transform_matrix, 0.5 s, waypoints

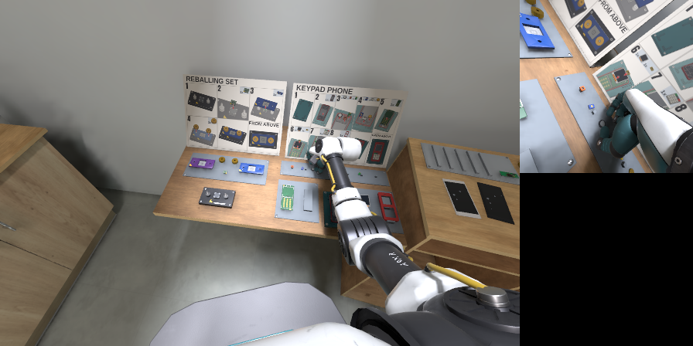R 593 -350 10, -1 1 -100, 98 18 -1, 11, tips 17 28 106, 18 64 107, 6 43 72, -10 40 65, -21 40 59. Base. Camera 68 -19 701, 61 -12 -78, -20 -98 0
matrix: -0.179 0.984 -0.007 0.593 0.984 0.179 0.009 -0.350 0.010 -0.006 -1.000 0.010; gripper: 0.011; thumb: 0.017 0.028 0.106; index: 0.018 0.064 0.107; middle: 0.006 0.043 0.072; ring: -0.010 0.040 0.065; little: -0.021 0.040 0.059
base: 0.000 0.000 0.000

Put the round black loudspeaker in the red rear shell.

matrix: -0.176 0.984 -0.002 0.592 0.984 0.176 0.003 -0.350 0.004 -0.002 -1.000 0.002; gripper: 0.010; thumb: 0.018 0.029 0.107; index: 0.018 0.065 0.108; middle: 0.006 0.043 0.074; ring: -0.010 0.041 0.067
